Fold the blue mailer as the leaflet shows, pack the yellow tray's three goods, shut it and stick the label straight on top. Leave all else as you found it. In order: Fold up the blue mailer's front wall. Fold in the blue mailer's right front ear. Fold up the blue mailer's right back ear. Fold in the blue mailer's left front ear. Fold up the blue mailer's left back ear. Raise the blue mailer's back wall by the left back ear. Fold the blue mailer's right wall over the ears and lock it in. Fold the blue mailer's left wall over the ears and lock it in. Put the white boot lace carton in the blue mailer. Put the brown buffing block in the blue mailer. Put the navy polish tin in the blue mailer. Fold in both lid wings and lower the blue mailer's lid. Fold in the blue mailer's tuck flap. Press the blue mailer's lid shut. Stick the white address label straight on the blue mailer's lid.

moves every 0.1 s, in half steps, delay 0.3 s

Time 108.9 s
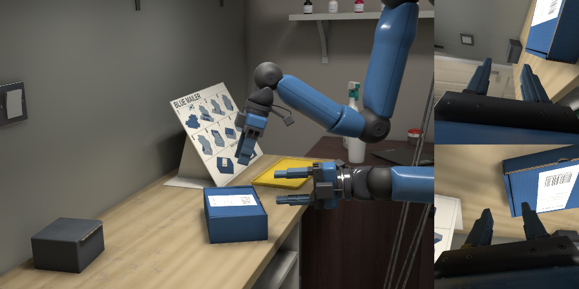C514 R512598602468595498508500400050e601579612 L528597542402507517507600500050e636569474

hold
hold
hold
hold
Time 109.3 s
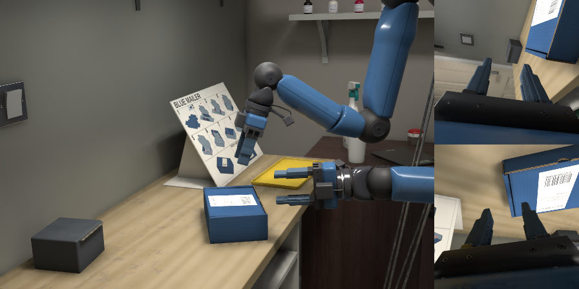C514 R512598602468595498508500400050e601579612 L528597542402507517507600500050e636569474

hold
hold
hold
hold
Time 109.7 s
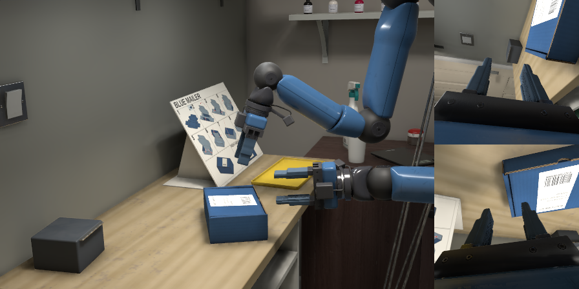C514 R512598602468595498508500400050e601579612 L528597542402507517507600500050e636569474

done
